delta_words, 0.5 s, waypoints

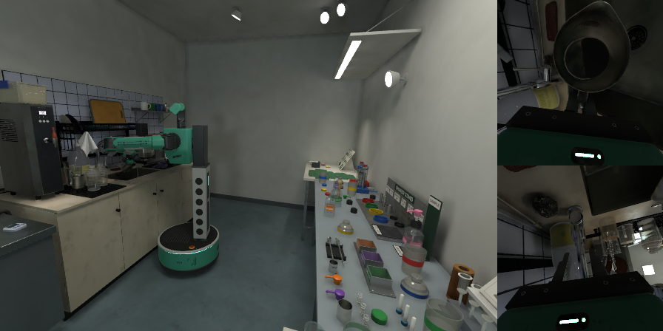R -1362 385 2167, -36 57 -74, 90 1 -43, 36. L -1174 462 2048, -66 70 27, 61 71 -35, 8. Base. Camera 605, 1 20 98, 100 -4 0

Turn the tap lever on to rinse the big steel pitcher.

R left 1 tipaway 0 L right 18 up 16 away 12 tipnear 17 cw 11 tipleft 39 close 8 B500499500
